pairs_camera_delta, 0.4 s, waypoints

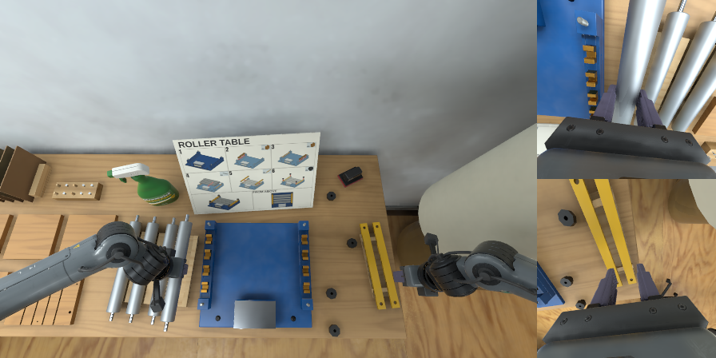R 390 278 747, 0 36 93, 100 0 0, 36. L -268 262 767, 0 37 93, -100 -7 3, 37. Base. Head 0 69. Camera 915, 0 -36 -93

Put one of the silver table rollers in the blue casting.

R: position x=+1 y=+0 z=+0 rotation rx=+0.1 ry=+0.1 rz=+0.0 | L: position x=+32 y=-5 z=-31 rotation rx=+0.1 ry=+4.3 rz=+11.2 grip=-11 | base forward=+0 left=+0 turn_left=+0.0
